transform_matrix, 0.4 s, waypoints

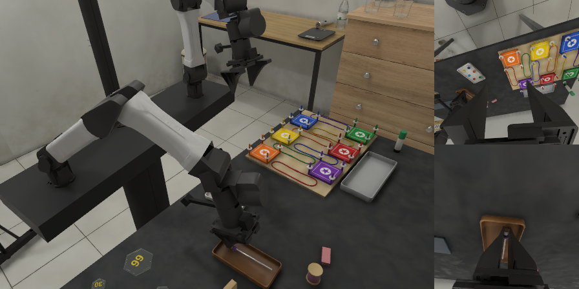R 540 -164 18, 30 0 -96, 0 100 0, 8. L 340 212 244, 33 -8 -94, 30 95 3, 73. Camera 825 -554 694, -49 63 -60, 81 59 -5
right matrix: -0.955 0.001 0.295 0.540 0.000 1.000 -0.005 -0.164 -0.295 -0.004 -0.955 0.018; gripper: 0.008
left matrix: -0.896 0.300 0.326 0.340 0.291 0.954 -0.077 0.212 -0.334 0.026 -0.942 0.244; gripper: 0.073

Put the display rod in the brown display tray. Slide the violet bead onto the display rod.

right matrix: -0.965 0.003 0.262 0.541 0.001 1.000 -0.006 -0.164 -0.262 -0.005 -0.965 0.018; gripper: 0.022
left matrix: -0.899 0.300 0.321 0.340 0.285 0.954 -0.092 0.211 -0.334 0.009 -0.943 0.244
